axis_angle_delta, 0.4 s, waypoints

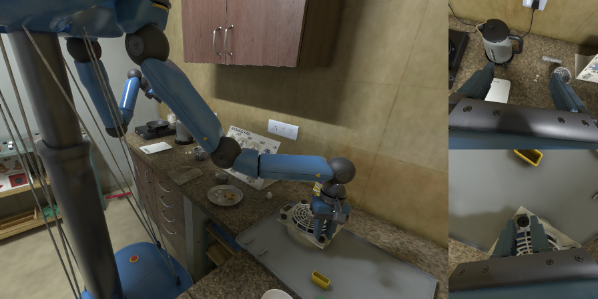R 309 -712 840, 0 0 -100, -57 82 0, 26. L 513 338 1087, 70 -12 -71, -16 -99 0, 94. Base. Camera -283 -775 1326, 73 57 -39, 63 -78 3

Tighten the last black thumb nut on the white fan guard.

right position: 0.0 0.0 -1.6; rotation: 0.00 0.00 1.00 17.5
base: 0.0 0.0 0.0
